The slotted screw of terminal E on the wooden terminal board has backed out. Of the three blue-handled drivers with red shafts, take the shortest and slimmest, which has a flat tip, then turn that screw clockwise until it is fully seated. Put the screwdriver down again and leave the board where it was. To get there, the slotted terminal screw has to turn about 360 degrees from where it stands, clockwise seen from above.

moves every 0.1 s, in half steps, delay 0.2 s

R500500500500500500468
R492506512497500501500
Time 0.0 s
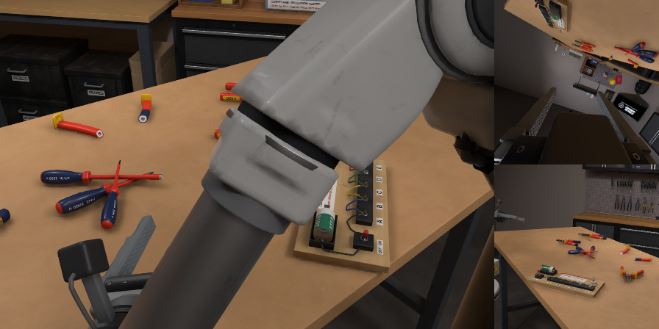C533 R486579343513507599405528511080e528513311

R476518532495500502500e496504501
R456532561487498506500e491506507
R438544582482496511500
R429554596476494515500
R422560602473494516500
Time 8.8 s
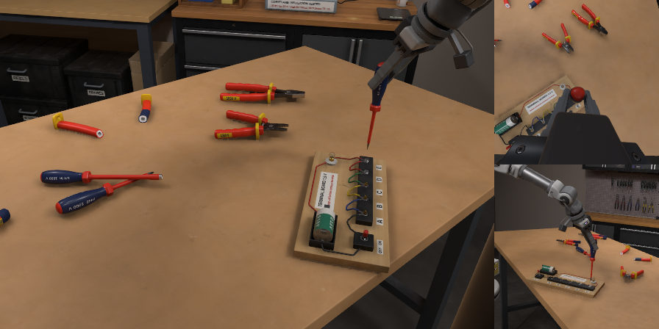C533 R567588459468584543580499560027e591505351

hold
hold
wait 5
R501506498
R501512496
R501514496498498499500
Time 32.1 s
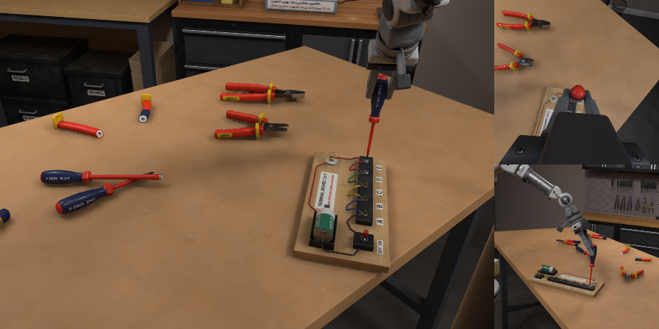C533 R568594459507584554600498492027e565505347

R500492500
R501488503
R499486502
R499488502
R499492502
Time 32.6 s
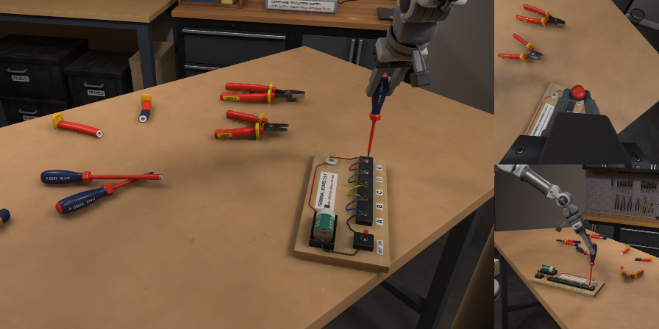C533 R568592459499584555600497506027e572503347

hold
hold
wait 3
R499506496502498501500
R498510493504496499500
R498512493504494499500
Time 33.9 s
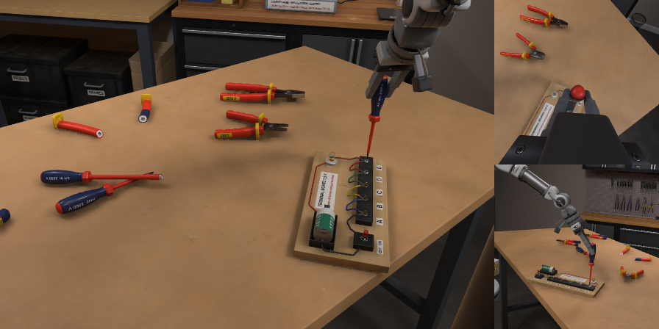C533 R568593458498583556600497509027e573503345

R503500499
R504500499
R504500499
hold
hold
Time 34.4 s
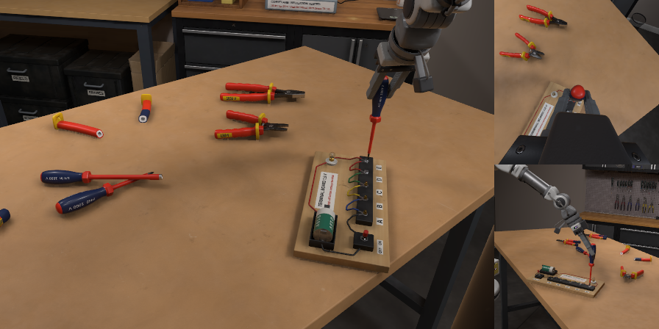C533 R569594458498583556600497509027e573503346

R498502499
R496502501
R494502500
R494502500
R494502500501500503500
R498504499
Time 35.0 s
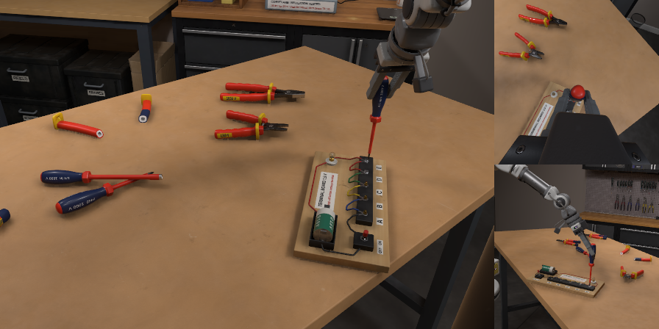C533 R568594458498583556600496509027e573503346

R502506501
R504502501
hold
hold
R502502501500510500500
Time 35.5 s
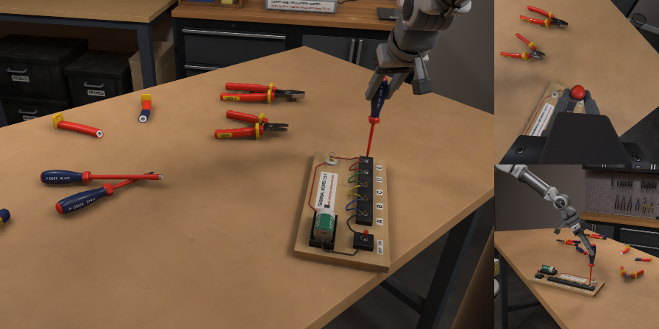C533 R568594458497582557600497509027e573503346

R502504501500522500500
R502504501499538497500
R503504499498550499500
R503504499498564499500
R504504499500576500500
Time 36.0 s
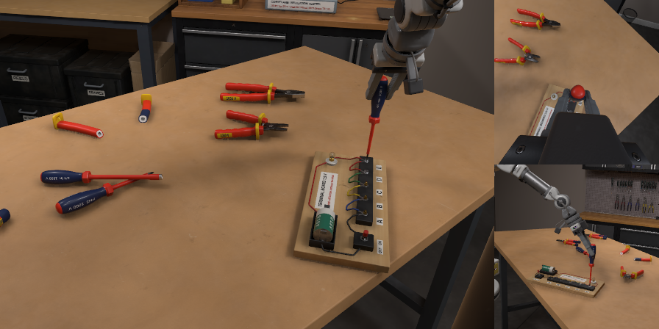C533 R568594458505582557600497495027e568503346

R504504501501584498500
R504502499501586498500
R503502499500584500500
R503502499502582501500
R501502498502566501500
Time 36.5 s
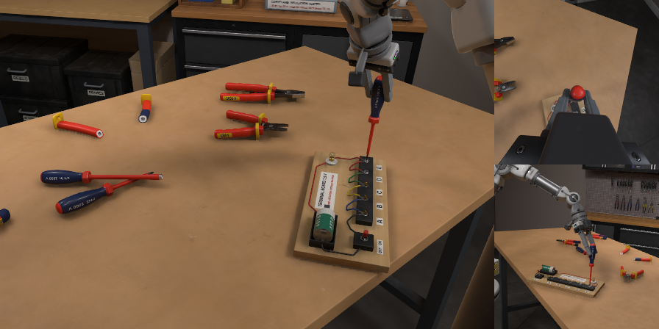C533 R569594458537582542578496438027e547512351

R501502498502546501500
R501502498500526500500
R500502500500508500500
R500502500500488500500
R500500500500470500500
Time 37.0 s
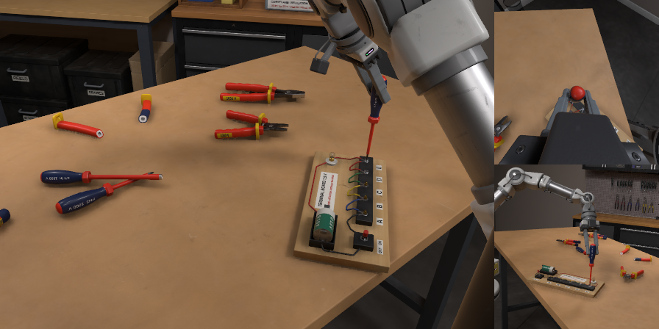C533 R569594457553582521541497409027e537523361

R499500502500454500500
R499498502500444500500
R497498501497448501500
R498498499498460499500
R498496499498478499500
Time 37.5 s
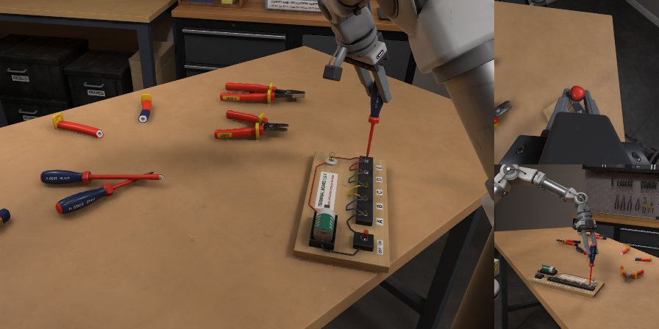C533 R569594458545582536565497424027e542516354

R500492500
R501488503
R501486503
R501488503
R502492501
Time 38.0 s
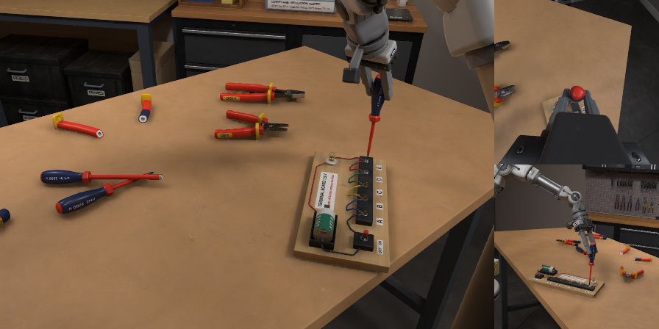C533 R569593458537582543579497438027e548511350

R502496501
hold
R500498500
hold
hold
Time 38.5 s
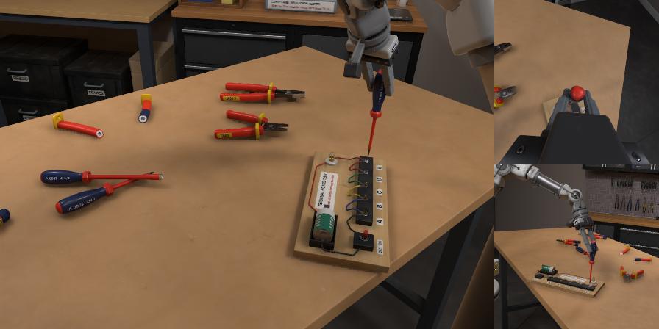C533 R569591458537582543578497438027e548511350

R500490500
R494478500500496500500
R464464500496480492500
R429460499493464485500
R399474497490450480500
R387492497490442475500
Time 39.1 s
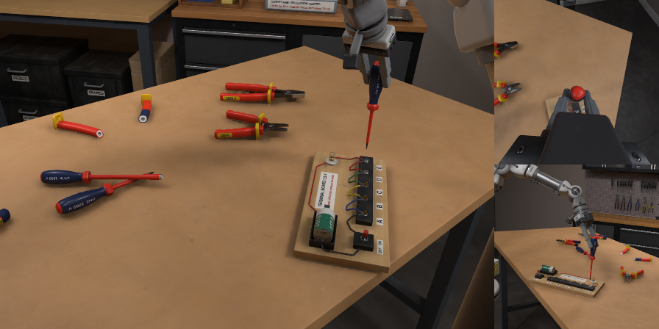C533 R565586458536582545583493445027e549510349

R387506497489438471500e472508488
R391510498488436468500e473510493
R394510499488434466500e476510496
R399510499491432465500e480510497
R402512496493432464500e480508495
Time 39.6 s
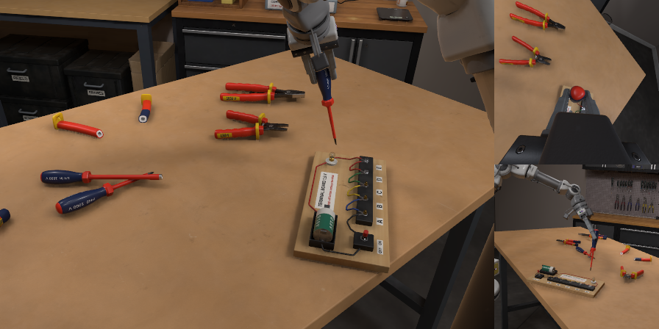C533 R537585457530579554594468495027e544511345

R405514493494434462500
R408514491495434460500
R411516488495436458500
R412514484496436456500
R415516483499436455500
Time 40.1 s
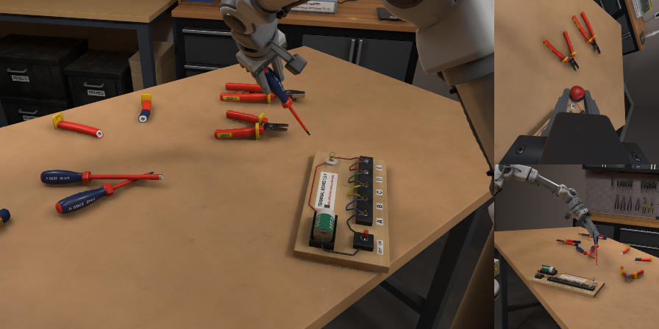C533 R513588456521574564565441548027e539513344

R416520479499436453500
R417520476502438452500
R419520472504440451500
R422522469504442451500
R421524464505442449500
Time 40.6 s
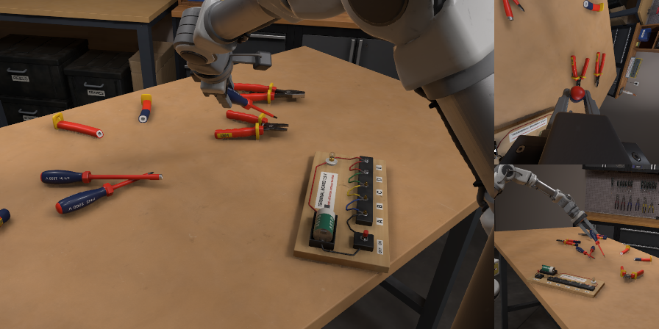C533 R491593451512567573503426568027e533516343

R420526462508442448500
R421528458508444446500
R425530455510446446500
R427532449510448446500
R426534445512450447500
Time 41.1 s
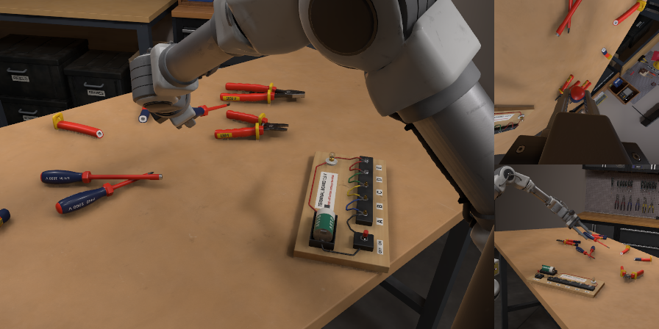C533 R471600441502560580438438548027e525520339

R422538443515452446500
R421544441515454446500
R420550438514458448500e448548467
R422558439514462452500
R428578445513470462500
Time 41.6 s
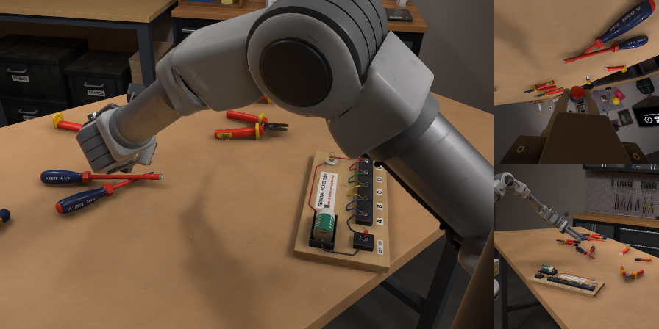C533 R451610427493551586404474508027e515528333

R443592457509478474500
R466592476505488485500
R487578489
R500558500
R502536501
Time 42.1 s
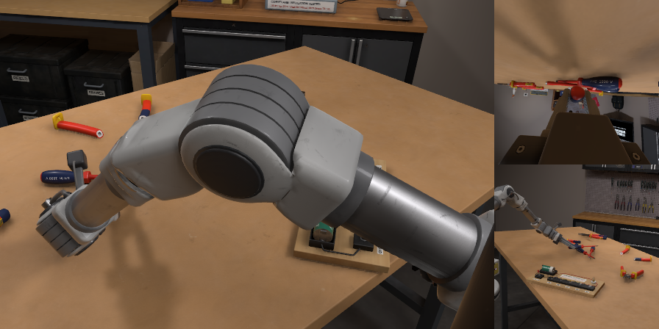C533 R437630416489546588401500487027e502544327

R500518500
R500510500
R500504500
hold
hold
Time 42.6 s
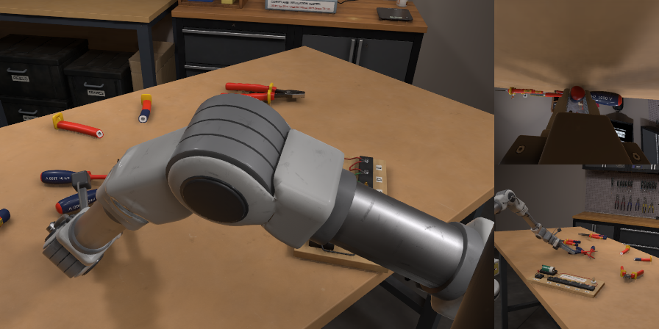C533 R437637416489546588401500487027e499551327

R500502500500500500521
hold
hold
hold
R501496498
R501490496
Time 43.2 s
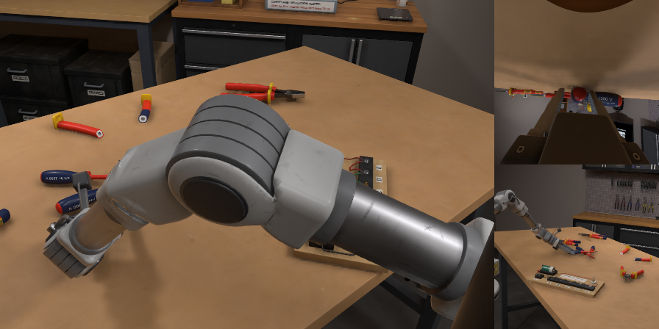C533 R437638416489547588401500487048e499551327

R501472492
R501448484
R502428475492498497532
R502418469480492495500
R502414469468486493500
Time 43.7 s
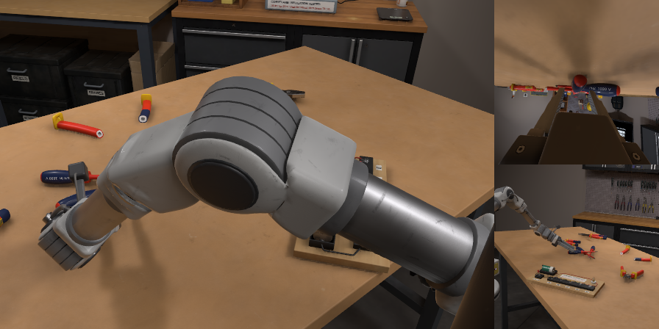C533 R438630414488547588401500487049e501546326

R500416468462482493500
R499426472467482493500
R499442478476488496500
R501466485488494498500
R500486494
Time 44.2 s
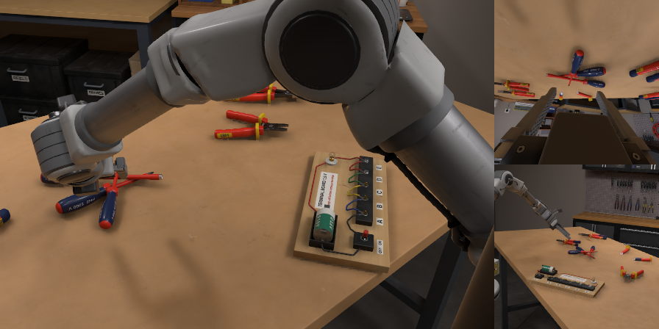C533 R438610406481568571403500474080e517525332

hold
hold
hold
hold
hold
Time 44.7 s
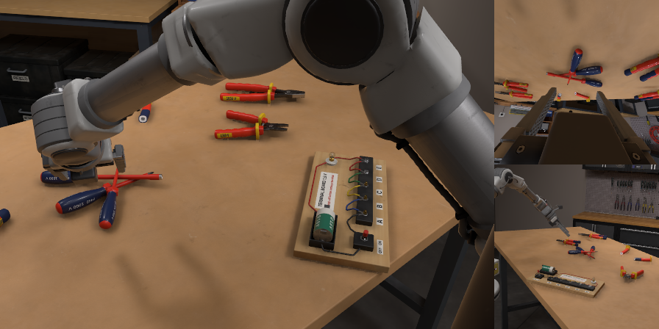C533 R438607405481571568404500473080e521522334

hold
hold
hold
hold
hold
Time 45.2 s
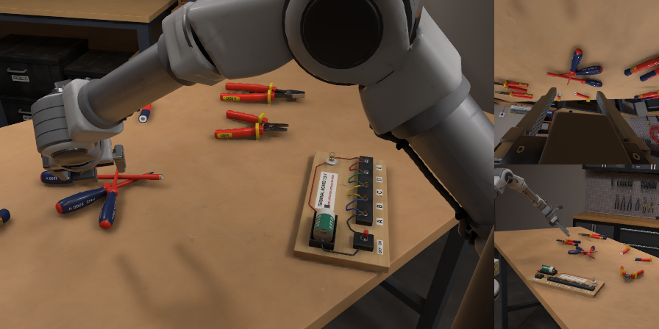C533 R438607405481571568404500473080e521522334

done
